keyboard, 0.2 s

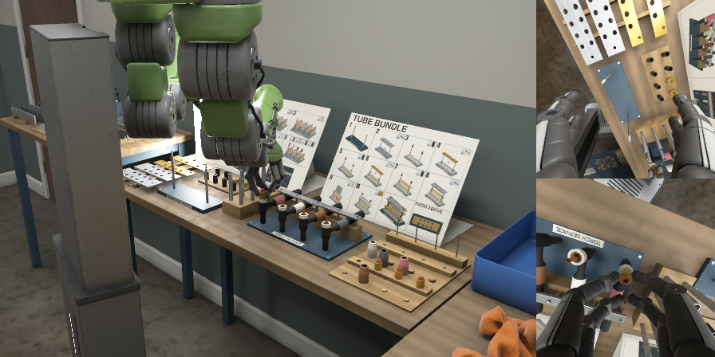R -9 573 1420, 0 100 0, -91 0 42, 14, tips 18 -15 147, 18 16 147, -18 10 145, -18 -10 145. L -257 460 1661, 0 100 0, 92 0 40, 126, tips 18 74 147, 18 -74 147, -18 -74 147, -18 74 147. Base. Camera 1529, 0 35 93, 100 0 0

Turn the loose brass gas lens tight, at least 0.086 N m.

R> d6 r1 s5 e26 x14 index 0 1 1
